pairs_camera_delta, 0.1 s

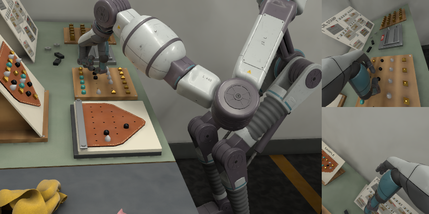R -398 -523 1427, -8 90 42, -91 10 -40, 119, tips 21 -14 152, 30 130 154, 6 130 155. L -219 -112 1496, -5 92 39, 73 30 -62, 7, tips 24 -38 133, 26 -78 135, 9 -54 92. Camera 1357, 8 -90 -42

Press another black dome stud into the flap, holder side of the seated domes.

R: position x=+0 y=+0 z=+1 | L: position x=+0 y=+1 z=+1 rotation rx=+0.0 ry=+0.0 rz=+0.1 thumb thumb_x=+0 thumb_y=+0 thumb_z=+0 index index_x=+0 index_y=+0 index_z=+0 middle middle_x=+0 middle_y=+0 middle_z=-1
